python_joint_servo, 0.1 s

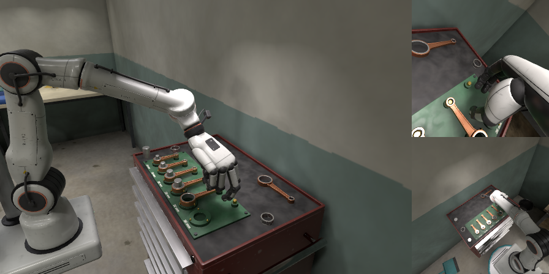R joints 16 2 111 -52 58 55, 554 -235 70, -2 2 -100, 39 -92 -3, 46, tips 21 33 177, 33 100 178, 9 100 178, -14 57 94, -31 55 84. Torso joints 475. Base. Camera 197 -810 562, 44 80 -41, 87 -48 -1
arm.servo_j([0.286, 0.035, 1.933, -0.908, 1.009, 0.958])
arm.gripper.move(0.046)
arm.move_thumb(0.021, 0.033, 0.177)
arm.move_index(0.033, 0.100, 0.178)
arm.move_middle(0.009, 0.100, 0.178)
arm.move_ring(-0.014, 0.057, 0.094)
arm.move_little(-0.031, 0.055, 0.084)
torso.move(0.475)
base.move(0.000, 0.000, 0.000)

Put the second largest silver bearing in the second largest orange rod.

arm.servo_j([0.385, 0.059, 1.909, -0.730, 0.796, 0.687])
arm.move_thumb(0.021, 0.032, 0.177)
arm.move_little(-0.030, 0.055, 0.084)
